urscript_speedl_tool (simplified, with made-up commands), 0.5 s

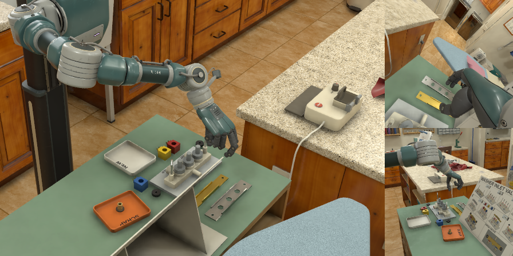R 133 1046 1329, -1 100 -1, 80 1 -60, 48, tips 15 15 124, 23 78 125, 7 79 125, -10 41 66, -21 39 60. Base. Camera 2045, 3 59 80, 100 -5 0

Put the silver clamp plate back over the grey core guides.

speedl(in_tool([-0.045, 0.121, 0.127, 0.00, 0.03, 0.00]), a=5)
rq_move(127)
set_thumb([0.000, 0.000, 0.000])
set_index([0.000, 0.000, 0.000])
set_middle([0.000, 0.000, 0.000])
set_ring([0.000, 0.000, 0.000])
set_little([0.000, 0.000, 0.000])
set_base([0.000, 0.000, 0.000])
